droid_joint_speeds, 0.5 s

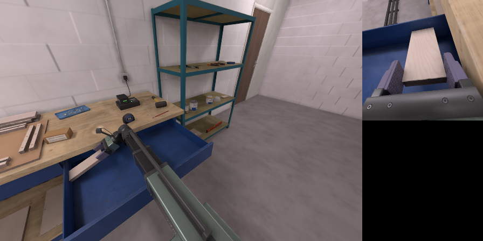R joints 1 120 120 64 -90 90, 693 152 862, 1 90 -43, 100 -2 0, 69. Torso joints 472. Base. Camera 24 112 1376, 65 -55 -52, -65 -76 0

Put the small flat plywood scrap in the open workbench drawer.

[0.00, -0.001, -0.001, 0.00, 0.00, 0.00, 0.37, -0.061, 0.000, 0.000, 0.000]
